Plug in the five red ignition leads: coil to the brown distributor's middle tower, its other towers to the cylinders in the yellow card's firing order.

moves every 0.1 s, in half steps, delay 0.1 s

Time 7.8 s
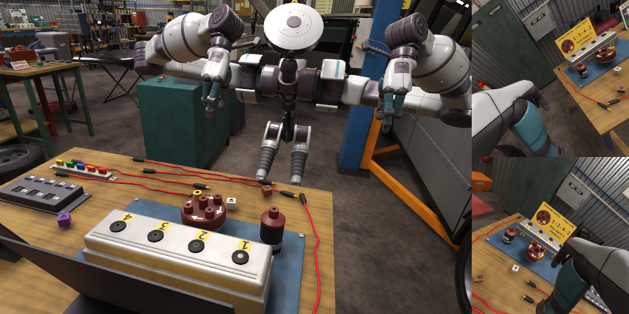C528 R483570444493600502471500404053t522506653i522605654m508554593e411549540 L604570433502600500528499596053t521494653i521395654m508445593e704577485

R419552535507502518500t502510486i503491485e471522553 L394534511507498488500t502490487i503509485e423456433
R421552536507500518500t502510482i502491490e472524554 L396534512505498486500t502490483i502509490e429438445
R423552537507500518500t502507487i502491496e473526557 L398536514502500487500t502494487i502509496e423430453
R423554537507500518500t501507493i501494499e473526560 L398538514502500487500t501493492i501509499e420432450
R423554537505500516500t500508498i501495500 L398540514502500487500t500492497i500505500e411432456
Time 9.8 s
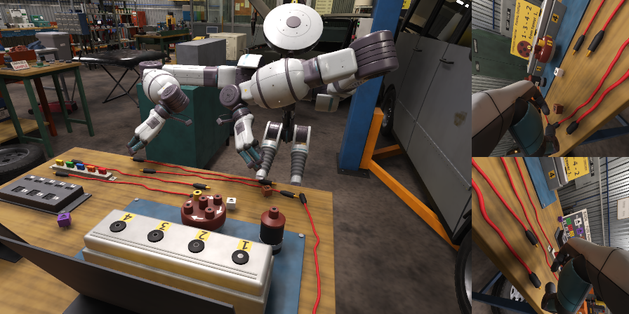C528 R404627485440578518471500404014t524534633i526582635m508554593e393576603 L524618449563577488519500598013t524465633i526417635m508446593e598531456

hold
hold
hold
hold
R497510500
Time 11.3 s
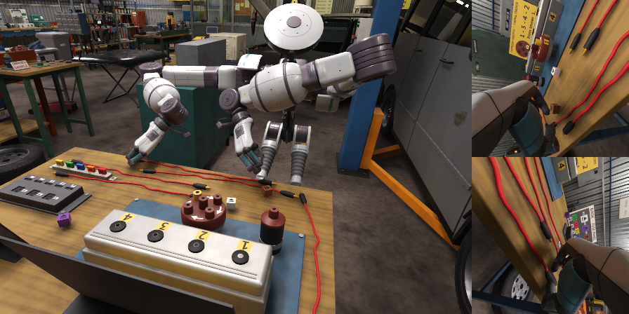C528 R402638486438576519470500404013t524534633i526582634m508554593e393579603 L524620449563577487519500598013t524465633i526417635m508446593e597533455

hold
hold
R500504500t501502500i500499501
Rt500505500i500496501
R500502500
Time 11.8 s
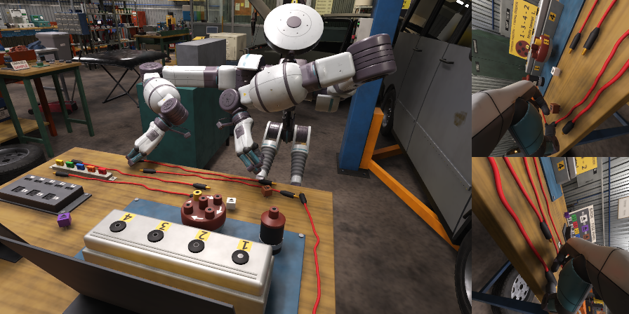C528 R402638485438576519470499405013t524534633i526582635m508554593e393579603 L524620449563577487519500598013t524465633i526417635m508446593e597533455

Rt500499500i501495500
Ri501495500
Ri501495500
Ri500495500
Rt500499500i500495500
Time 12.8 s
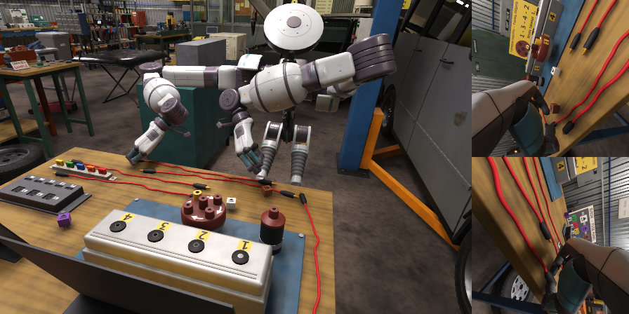C528 R402638485438576519470500404007t524534633i527569635m508554593e393579602 L524620449563577488519500598013t524465633i526417635m508446593e597533455

Rt501514495i502490494m500499496
R500502503t502519492i503485490
R499488502m500500496 L492504501
R499470502t502519492i503482490m500500496 L479506504
R497446498503502500500t502516493i501483490m500500496 L467508511
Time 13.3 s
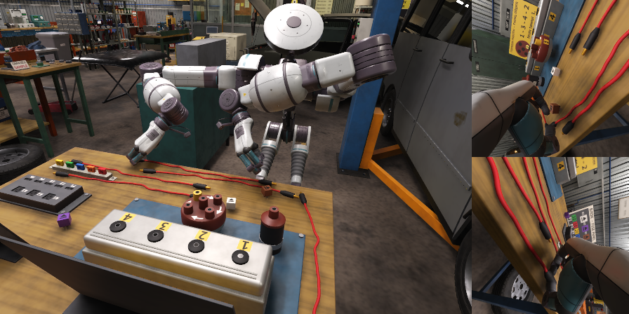C528 R402637486438576519470500404004t524538633i529570635m508554589e393578603 L524620449563577488519500598013t524465633i526417635m508446593e597533455

R492426497504502501500t502512496i501486493m500500496 L459510515
R480414490510504500500t502509497i500489494m500500496e499476482 L451514516e447510508
R465416484514504501500t502508497i499491494m500500496e499472472 L442514517e440512510
R439438475513498500500i499490494m500500496 L438518516e436516512
R420466470508492499500t503511495i503488493m500501497 L443524513e443522510
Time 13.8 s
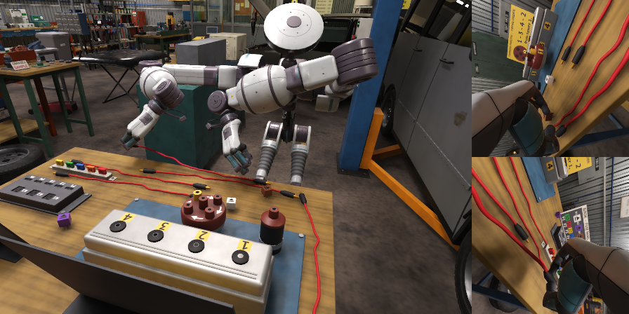C528 R398618484439575525469506405004t523537633i527569636m508554582e393574600 L512623452563577488519500598013t524465633i526417635m508446593e585536456

R409492472500484497500t503513494i503486491 L451522509e450520510
R410506473490478497500t503515493i502485490m500502499 L461516506e459510512
R423516480485478496500t503517493i501483489 L474510505497500500500e472510507
R439518485487480498500t503518492i500482488 L482506507e482508504
R457522488491486498500 L490506503
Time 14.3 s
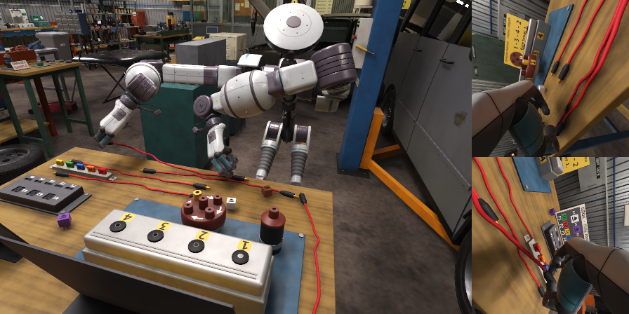C528 R375616476438577514483504402005t523537633i528569636m508556579e394575607 L500628455563576487519501598013t524465633i526417635m508446593e572541459

R472522491493492500500 L496506499
R486514495t504517492i503483489
Rt503513495i502487492m500500499
Rt503509496i502490494
Ri501491494
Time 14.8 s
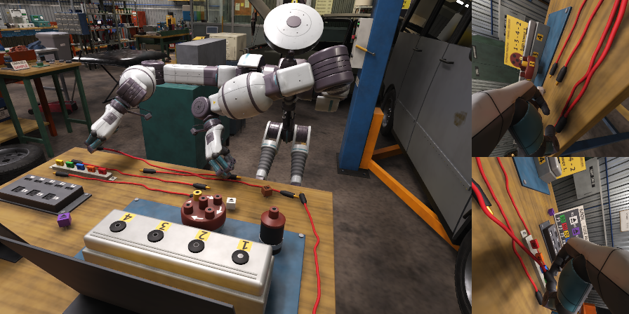C528 R370619474438578508488501401005t524537634i528569636m508556578e394576609 L499629455563576487519501598013t524465633i526417635m508446593e571541459

hold
Rt502508497
hold
L502504501
L502512504
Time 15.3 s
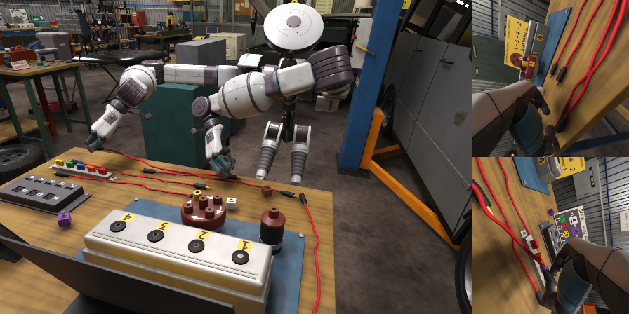C528 R370619474437578508488500401005t525537634i527569636m508556578e394576609 L499629455563576487519501598013t524465633i526417635m508446593e571541459

L502520504501498498500
L502526504501496498500
L503530502e497536490
L502530501500498500500
R500500500 L502524501
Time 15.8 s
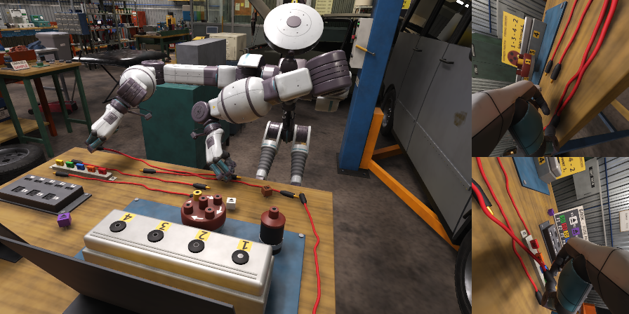C528 R370619474437578508488500401005t525537634i527569636m508556578e394576609 L500634456564576488517501599013t524465633i526417635m508446593e570546458

L499516502e500526493
L499516502e504528491
hold
Li500502501
L500514500
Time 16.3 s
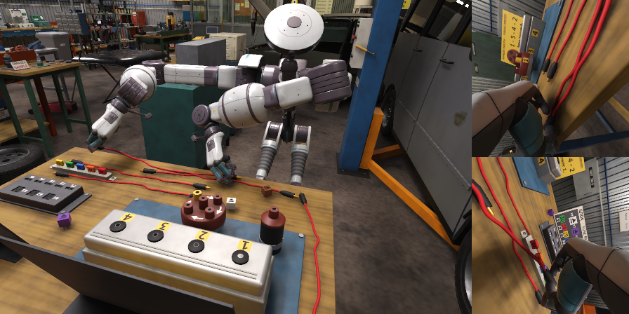C528 R370619474437578508488500401005t525537634i527569636m508556578e394576609 L500636456563576488516502599014t524466633i526417634m508446593e571551457

hold
L500512500i500502501
L500504500i501504501e498490503
L500500500t501500500e498480506
Li501505500e495484506
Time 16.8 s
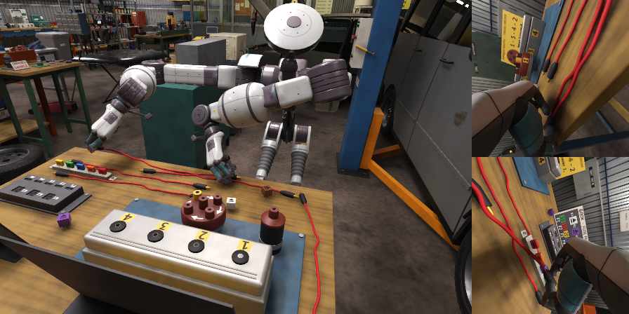C528 R370619474437578508488500401005t525537634i527569636m508556578e394576609 L500636456563576488517501599013t524466633i526419635m508446593e570550457

Li500505500
Li500505500
Li500505500
Li501505500
L499502502i501505500
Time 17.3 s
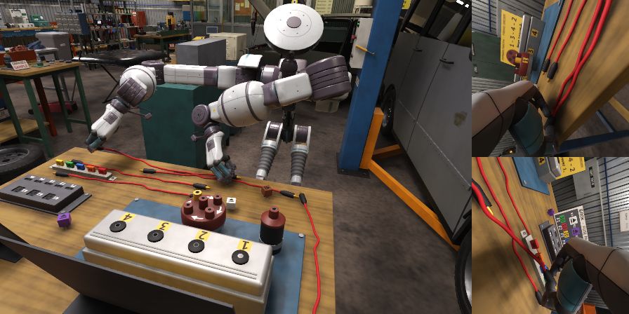C528 R370619474437578508488500401005t525537634i527569636m508556578e394576609 L500636456564576489517501599010t524466633i527425635m509446593e570548458

Li501505500
Li501505500
Li501506500
hold
Rt500509496m500500501 L502504501i501506499
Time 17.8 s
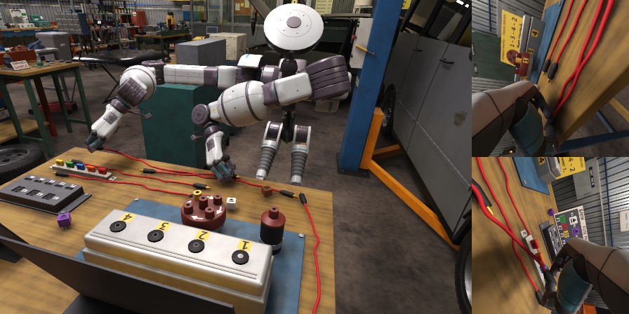C528 R370619474437578508488500401005t525537634i527569636m508556578e394576609 L500636456564576489517501599008t524467633i527430636m509446593e570548458

L502504501t500497500i500504498
Lt501490497i502510494m500500497
Lt501483494i503516490m500501496
Lt502481492i504520487
Lt504482492i504521487m500500496
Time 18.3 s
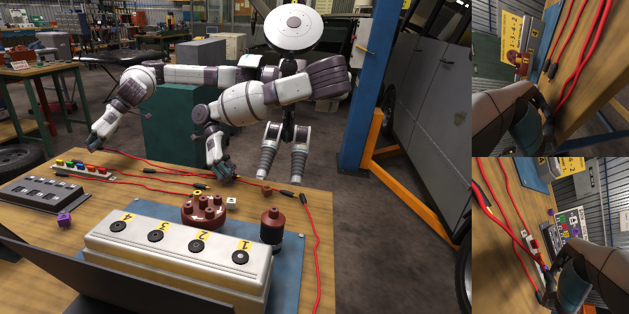C528 R370619474437578508488500401005t524537634i527569636m508556579e394576609 L500635456564576489517501599004t522463632i528431637m509447590e570548458

Lt505482493m500500496
Lm500500496
Li505521487m500500496
Lm500500496
hold
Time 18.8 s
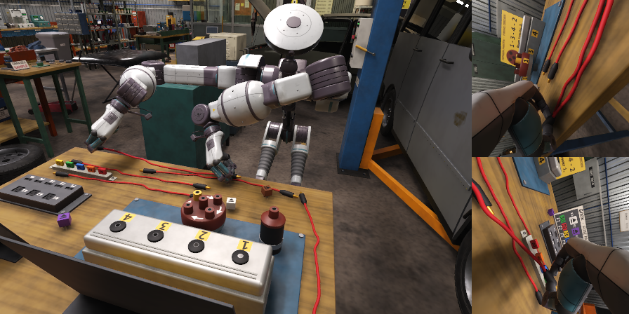C528 R370619474437578508488500401005t524537634i527569636m508556579e394576609 L500635456564576489517501599002t520462632i527431637m509447584e570548458

Lt506482492i505522486m500499497
R502496497 L501496498
R508484489 L501478496
R520474473499502494500 L500460487500500503500t506482493i505521487m500499498e511466506
R534468451495504486500 L498448476501498508500t505486495i504517490m500499498e516434515
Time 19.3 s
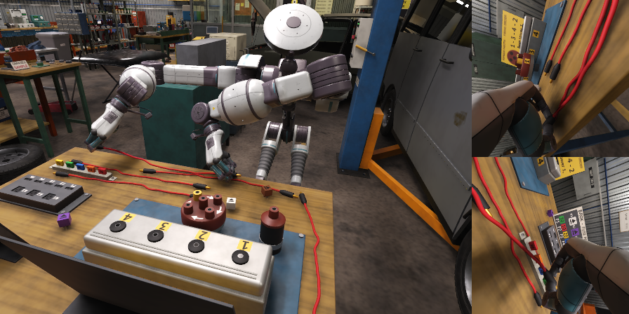C528 R371617472438578508488500401005t524537634i527569636m508556579e394576608 L500633455564576489517500599003t521462633i527431637m509446580e570547458

R549466431491506478500 L496444465501498518500t504490497i503513493m500499497e534438508
R553468422487508470500 L497448458501498528500i503514492
R556472415486508465500 L496452452501496536500i503513492m500499500
R557476413486508465500 L496458452501496538500i501513492
R557478413485508466500 L494462451501496538500t503491497i500512493m500500501e582514474
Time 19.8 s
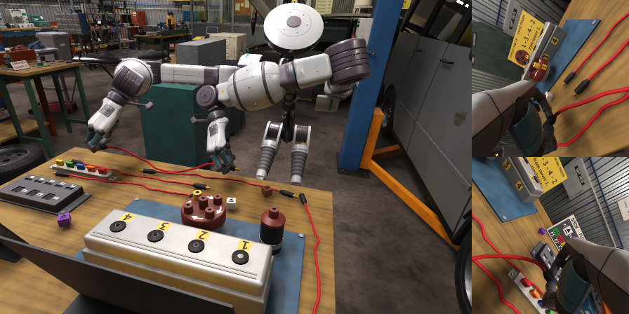C528 R384610453459591503481495402005t524537634i527569636m508556579e393572592 L498620445546588491514503599004t522462633i530432637m509444578e582536457

R556480412485508466500e508486426 L494464448501496538500t504489496i500514492
R555482409485508466500t501509496i502489494e510486426 L493468445501496538500i500513493
R555482409487508468500e513490430 L493468445501496538500t503487495i501515491
R557486410487508468500t501511495i502488493e514498431 L493472445501496538500t504485494i502516490
R557486410485508466500t502513495i503486492e516500432 L492472444501496538500t503486494
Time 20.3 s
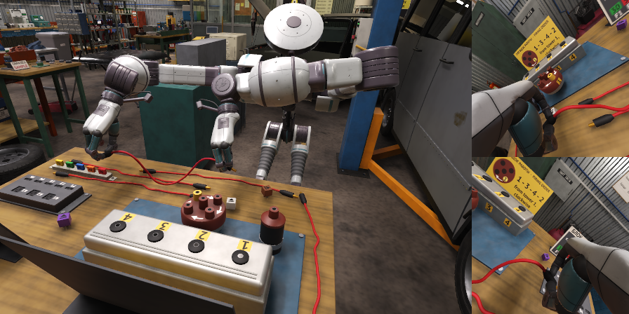C528 R401605429488599494471491405005t524537634i527569636m508556579e396569572 L495611431514599493509506599004t522463633i529432638m509444578e601539452

R557488410485510466500t502515493i503484490e517506433 L493478445501496538500
R556488412484510468500t502517492i503483489e519506434 L493476445501496538500t504484493i503518489
R558490411484510468500t502519492i502482488e521510436 L496478445501496538500t504482492i504520487
R558488411484508468500t503518492e523508435 L495480446503494540500t505480491i505521486
R560492413485508466500e525514436 L497484448503494540500
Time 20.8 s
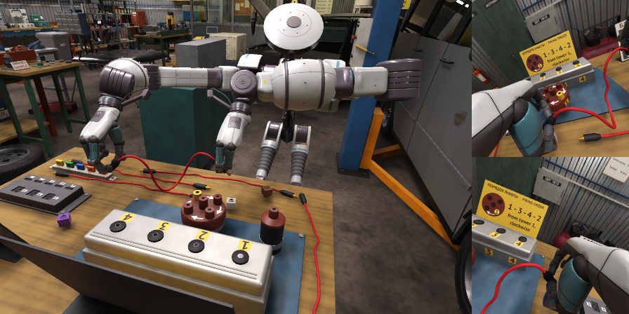C528 R417602405516597482460489409004t522538633i529569636m508556579e401569554 L492605417481598494503506600004t522462633i528432638m509444578e617546449

R558490411484510468500i503481487e527514437 L495482449501494538500t505481492i504520487
R559496414484510468500e528520439 L499488452501494538500
R562492414482510467500e530520440 L497486453500494540500t505480491i505521486
R564492418483510465500e531522441 L500486453500494540500
R565496419483512465500e533528442 L501492458501494538500
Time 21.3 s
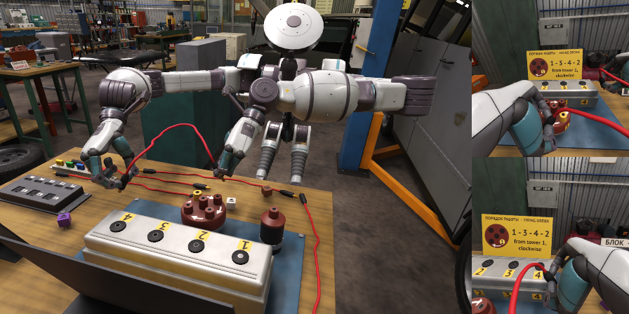C528 R434599381542585467450492414004t522538633i528569636m508556579e409573537 L489600404449586494496505600004t521462633i527432638m509444578e630556448

R565496419483512465500e535526443 L503492460501494538500
R566500422483510465500e535526449 L505496464501494536500
R561500428484510468500e536528452 L504498468500494530500
R555500436486510475500 L503498472500496520500
R545506449490508483500 L502502481500498513500t505483493i504518488
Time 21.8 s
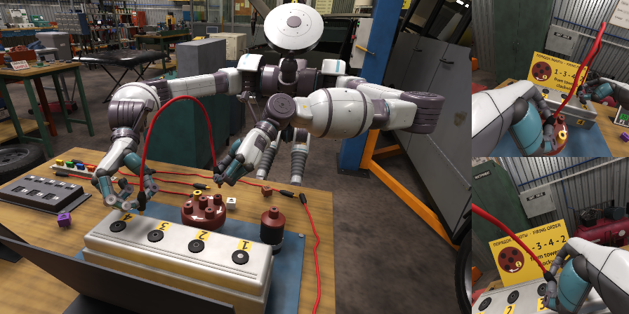C528 R452597361561564453440498420005t523538633i528569636m508556579e418580522 L489597394426567492490501599004t521462633i527432638m509444578e639569448

R535510463493504490500 L500506487t504488495i503514491m500499499
R521510478t505517493i503482488 L500510493t504490496i502512493
R507506490t505515494i503484489 Li502512493
Rt505511496i502487491m500500499 L500500500m500501500
Rt504508497i502490493
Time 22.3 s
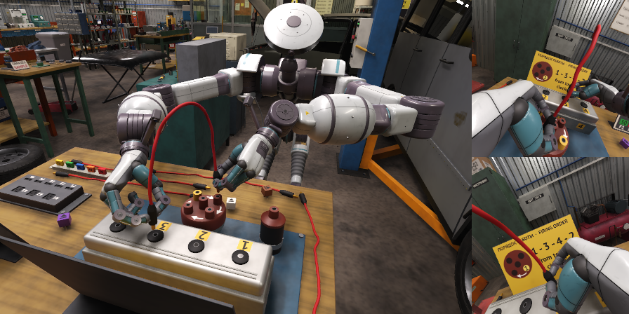C528 R458599353564558449439499421005t524537634i527569636m508556579e424584515 L489599391424564491490501599005t523463633i527432638m509443578e640572448

Ri502491494
Rt501509497
hold
hold
hold
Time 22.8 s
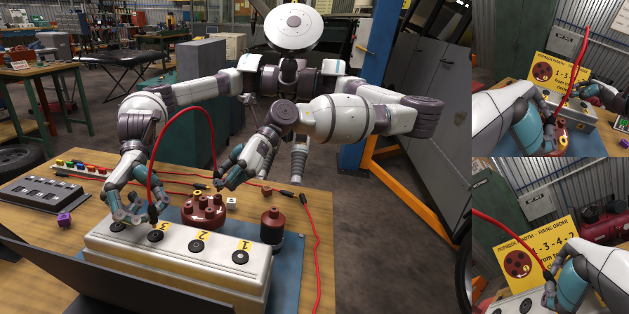C528 R458599353564558449438499421005t526537634i527569636m508556578e424584515 L489598391424564491490501599004t523463634i527432638m509444578e640572448

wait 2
R500504500 L501502498502500504500
R499508502497500500500 L502504497503500510500
R499510502496500499500 L504506495502500514500
R499512502496500499500 L504506495502500517500
R500512500496500499500 L501508498503500512500
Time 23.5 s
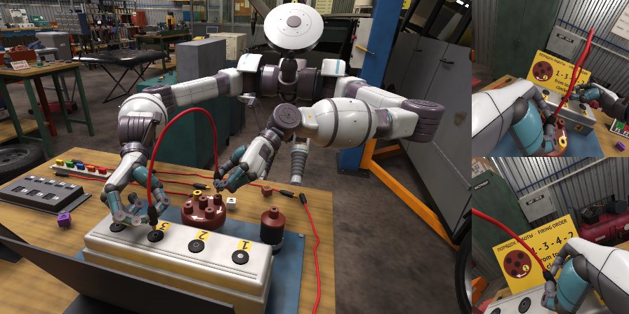C528 R458600354564556448438497421005t526537634i527569636m508556578e424585516 L490599391419559492489499599004t523463634i527432638m509444578e642575448

R500512500497500500500 L500510500
R500510500 L499510502
R500510500 L500512500
R502512501 L500512500
R502512501 L500512500t501490496m500500501
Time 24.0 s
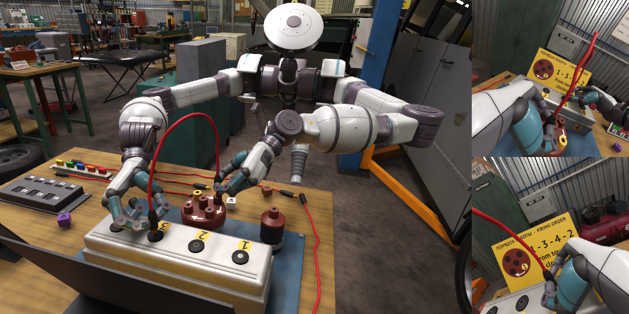C528 R458603354564556447438496421005t526537634i527569636m508556578e423587516 L490601391417555493490497599004t523463634i527432638m509444578e643580448

R500512500e498498503 L500512500
R500512500t500509496m500500501 L500512500e500500500
R500516500t500511495i502489493 L500514500
R498516499t500513494i503487492 L500516500t502488495i503514492
R498520499t500515494i503485491 L498520499t502486494i503516490
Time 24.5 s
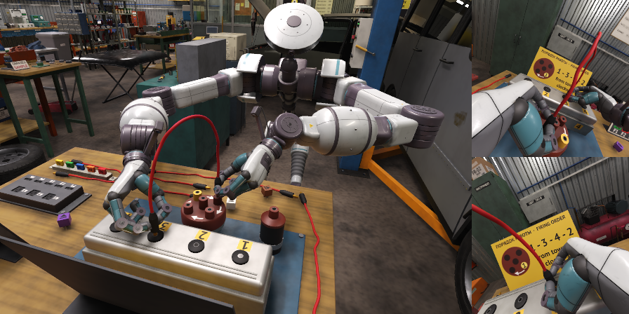C528 R458605354564555447438496421005t526537634i527569635m508556578e423587517 L490603391417555493490498599004t522463633i527432638m509444579e643581448

R500522497t500517493i502483490 L498522499t502484493i503518489
R498520496t500518492i500482488 L497522498t502482492i502519488
R498524496 L498522496t502481491i502520487
R498526496 L498526496t503480491i503521487
R498530496t501519492 L500530497
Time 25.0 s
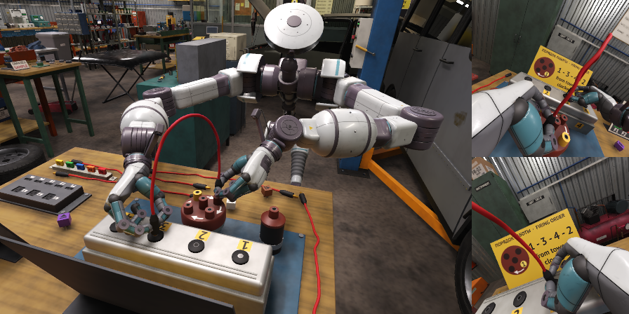C528 R458607354564555447439496421005t526537633i529569636m508556579e423588517 L490605391417555493490498599004t522462633i528432637m509444579e643582449

R498536496 L498534499i504522486
R498540496t501519491i502482489 L498540499
R498542496 L497542498
R498542496 L497544498e500512500
R498508493500500500500 L498506493500500500500
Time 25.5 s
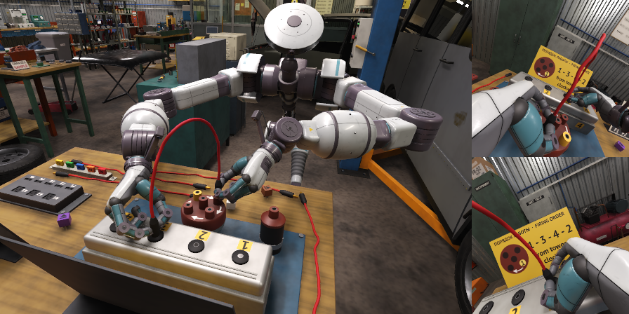C528 R458608354564555447439495421005t527538633i529570636m508556579e424590516 L490606391417555492490498599004t524462633i528432637m509444579e643584449

R498508496502500501500 L498500496501500498500
hold
hold
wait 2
R500506500 L500500500
R500502500502500501500 L500496500
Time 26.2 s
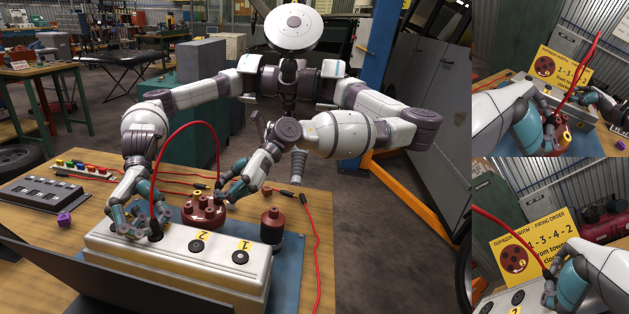C528 R458608354564555447439496421005t527537633i528569636m508556579e423590517 L490606391417555493489497599004t523463633i528432637m509444579e643583448

hold
hold
Rt500515494i502486492 L500498500t503485494i503517490
R498500499t500505498i501495497 Lt501495498i501506497
R500498500t500499500i499500500 L500500500t500501500i501500500
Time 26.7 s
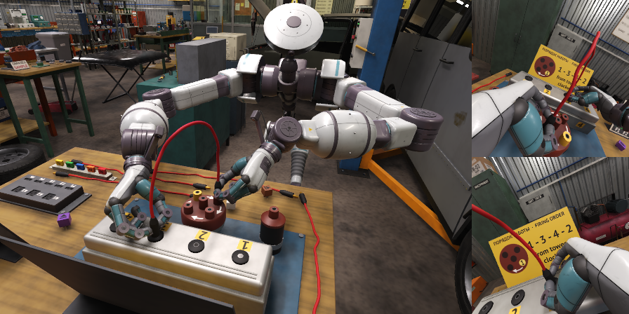C528 R458608354564556447439496421005t527537634i529569636m508556579e423589517 L490606391417555493489497599004t522463633i527432638m509444579e643583448

Ri498501500 L500502500i501500500
R500498500t500499500i499501500 L500504500t500501499i500500499
R499498502t500499500i500501500 Lt500501499i499500499
R490492510t500497500i499503500 L510496500t500503500i499497499
R479486524t499494499i498509499m500499504 L524486501498502499500t501506500i499492498m500501504
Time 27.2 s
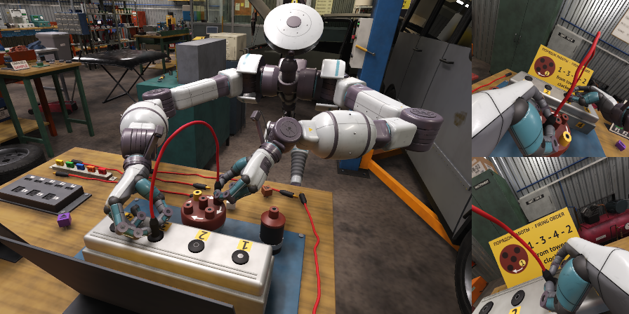C528 R458608354564556447439496421008t527535634i528571636m508556579e423589517 L490606391417555493490498599008t523465633i527430638m509444579e643583449

R474478545503502500500t498494500i498512499m500498508e466484542 L550480500494506495500t501508500i498486497m500500507
R477474560504502501500t498498500i498509499m500498509e459478552 L567480497487512490500t501504500i499490499m500500507
R490476560508504503500t498502500i499504500m500500509 L572484496481518486500t501500500m500500508
R502486554514506505500t499503500 L569492494479522482500t501497500i500500501m500501506
R513490547518506509500t500503500m500500504 L564498491477524480500t501497500i500501500m500501505e558464523
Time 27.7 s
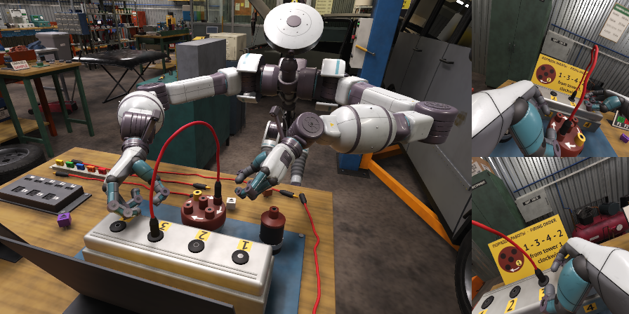C528 R453602367562559448436498423017t524531633i526583635m508554590e415586527 L504602390421562494499509600020t524471633i526417636m509445588e655578452

R519494544524508511500t500503500m500500502 L563498489476524482500t500497500m500500503e557464525
R525494546526510512500t500502500i500499500 L566498492476524482500t500497500m500500502e557464527
R531494545526510512500 L570500490477524480500t500497500e556464529
R537494547528510513500e505458494 L574498488477524480500e550460530
R543500547528510513500e510456487 L575502486477524480500e549458531
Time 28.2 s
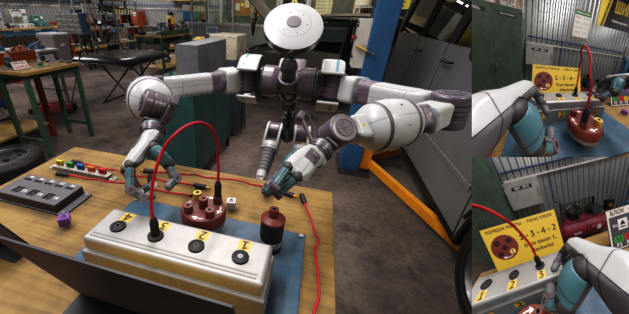C528 R458602379551574456430507429014t524534633i526582635m508554593e412578530 L522602388432573495524528593014t524467633i526418636m509446593e670570459

R548496546528510513500 L578500486476524482500e548454533
R553502547528510513500e512476487 L578506488476524482500e544454535
R556500542528510513500e523466472 L580504487477522480500
R557504540528510513500e528462466 L577504487477522480500
R560502537526510512500e530462463 L575502486479520482500e539490529
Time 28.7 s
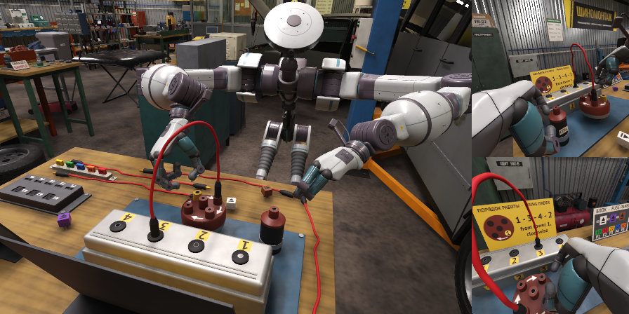C528 R471602392539587470422514439014t524534633i526582635m508554593e415569526 L543603385444583491548541578014t524466633i526418636m509446593e682558468

R561506538524510511500e533470462 L575506486480520483500e543534527
R564502535523510512500e538466459 L575504486480522483500
R571506538526510512500 L581508488479524482500
R579506538526510512500 L585506486476524482500
R581510538528510513500 L590508487476524482500
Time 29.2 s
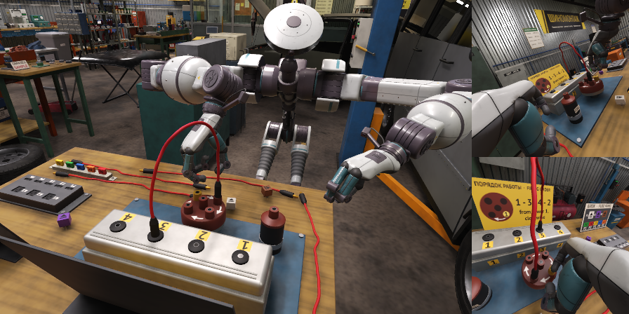C528 R486604403528595486415518450014t524534633i526582635m508554593e424560517 L564605381456588484568545558014t524466633i526418636m509446593e693564475

R581510535528510513500 L588510486477524480500e531534525
R582512534528512513500e573468442 L588508486477524480500e528522526
R585514533528512513500e581448445 L584508488474524481500e525520523
R586514532526512515500e590432450 L586508489474524481500e525514526
R586514529525512513500e597428453 L584510490477524480500
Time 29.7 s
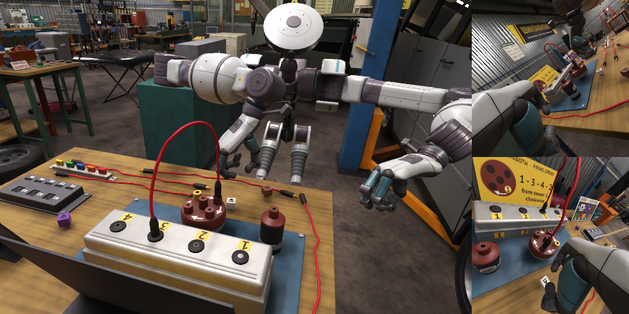C528 R507607413516598506408517464014t524534633i526582635m508554593e440553503 L587607377466590472585542531014t524466633i526418636m509446593e702573483

R583516526526512512500e605430456 L583508489477524480500
R579518524526512512500e610438460 L578512488477524480500
R576520522525512513500e607462460 L576512489477524480500
R574520520525512513500e605484459 L572510491477524480500
R571524518524512511500e605490463 L569512494477524480500
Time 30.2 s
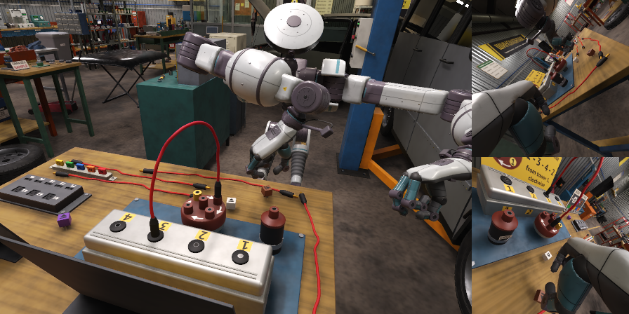C528 R527612421507596526403512478014t524534633i526582635m508554593e467537492 L609609374474587459595530504014t524466633i526418636m509446593e707575488

R569524514524514511500e605494469 L566514495477524480500
R563524512523514512500e602512466 L561514495477524480500
R562528511523512512500e601522468 L558514496476524482500
R557534510523512512500e612510476 L555518496476524482500
R556540509522512511500e619504484 L552522497479520482500
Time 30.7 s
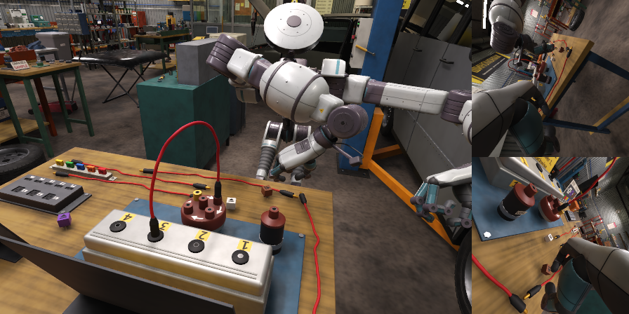C528 R544618426501589546400505492014t524534633i526582635m508554593e493538484 L625613373477581446597512477014t524466633i526418636m509446593e710577492

R552544507518510509500e609508491 L550526497484516485500
R541546505512508507500e586522489 L540528500488512489500
R523542502e542522494 L523526500
R509530502e512518494 L508518499498502499500
R502514501500500500500 L500508500
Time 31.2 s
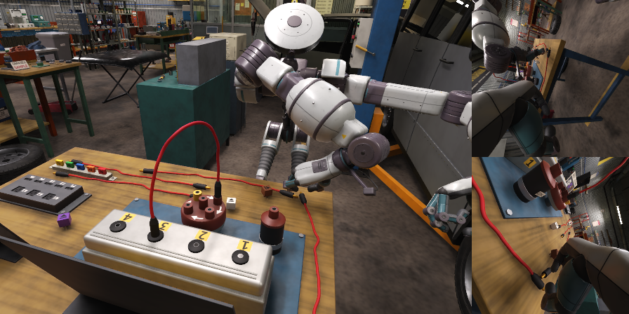C528 R555629427499583556400499499014t524534633i526582635m508554593e517542481 L636619372478576439594500466014t524466633i526418636m509446593e712578495

hold
L502500501
R500500500
hold
hold
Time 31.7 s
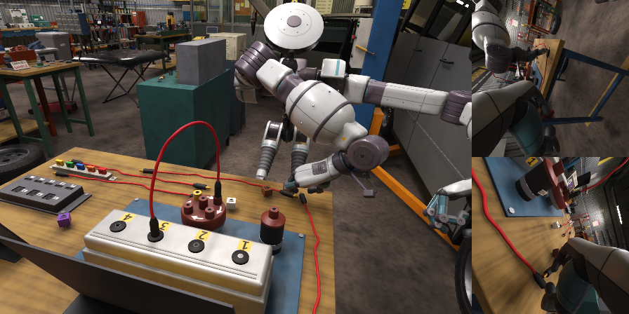C528 R555630428499583556400499499014t524534633i526582635m508554593e517543480 L636620372478576439594500466014t524466633i526418636m509446593e712578495

R498500499
hold
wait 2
R503508502
R504516505498502499500e488514496
R505524506e482524494
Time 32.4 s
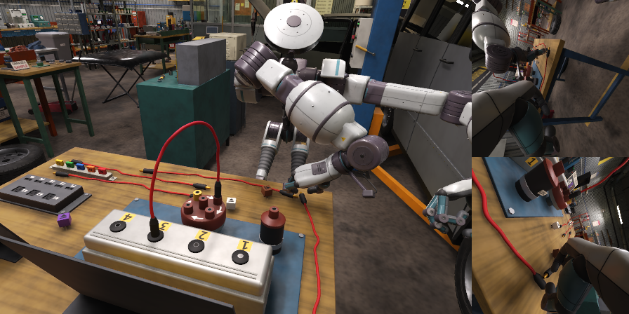C528 R555630428499583556400499499014t524534633i526582635m508554593e517543480 L635620372478576439594500466014t524466633i526418636m509446593e712578495

R504528505e483530492
R503526502498500499500e489522494
R503524502e490518497
R502516501e496516495
R500514500
